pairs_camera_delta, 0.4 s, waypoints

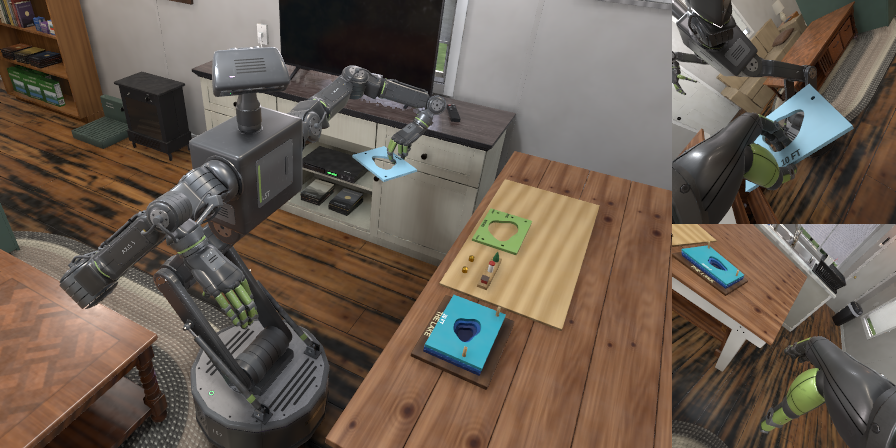R -215 161 1037, -3 81 59, 86 32 -39, 96, tips 15 -12 123, 21 106 124, 4 106 125, -13 107 122, -28 104 102. L 222 -235 1850, -12 83 54, 86 -19 48, 26, tips 15 -27 124, 24 -68 125, 7 -68 125, -10 -43 56, -22 -42 51. Base. Camera 1829, 2 -81 -58

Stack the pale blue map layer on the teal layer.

R: position x=-5 y=-5 z=+4 rotation rx=-0.4 ry=+0.1 rz=-0.2 thumb thumb_x=+0 thumb_y=+0 thumb_z=+0 | L: position x=-5 y=-4 z=+6 rotation rx=+0.0 ry=+0.2 rz=-0.1 grip=-15 thumb thumb_x=+2 thumb_y=-17 thumb_z=-5 index index_x=-1 index_y=+9 index_z=-3 middle middle_x=-1 middle_y=+10 middle_z=-4 ring ring_x=+0 ring_y=+0 ring_z=+0 little little_x=+0 little_y=+0 little_z=+0 | base forward=+10 left=-89 turn_left=+7.8
